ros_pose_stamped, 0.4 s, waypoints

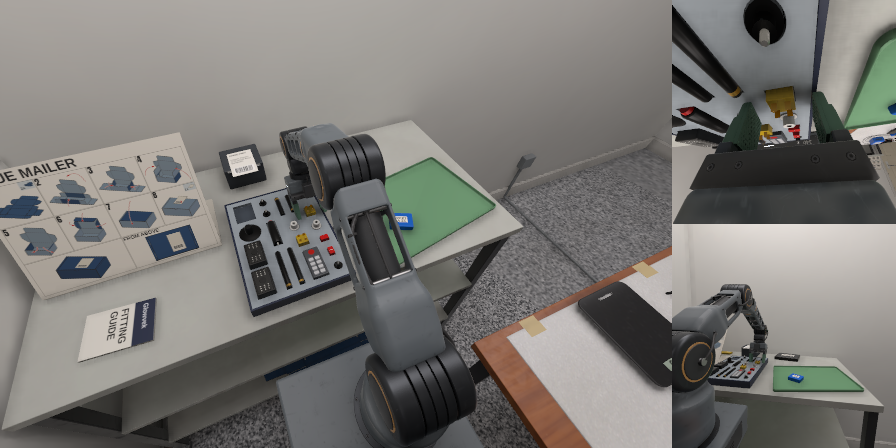R 567 -2 51, -35 -1 -94, 3 -100 0, 65. Base. Head -21 50. Camera 12 139 672, 60 -23 -77, -36 -93 0
pose: {position: {x: 0.5673, y: -0.0015, z: 0.0511}, orientation: {x: 0.984, y: 0.012, z: -0.178, w: 0.003}}
gripper: {position: 0.0647}
base: {forward: 0.0000, left: 0.0000, turn_left: 0.000}
head: {pan: -0.372, tilt: 0.878}

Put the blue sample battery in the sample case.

pose: {position: {x: 0.5606, y: -0.0160, z: 0.0761}, orientation: {x: 0.985, y: 0.030, z: -0.170, w: 0.000}}
base: {forward: 0.0002, left: 0.0000, turn_left: 0.000}
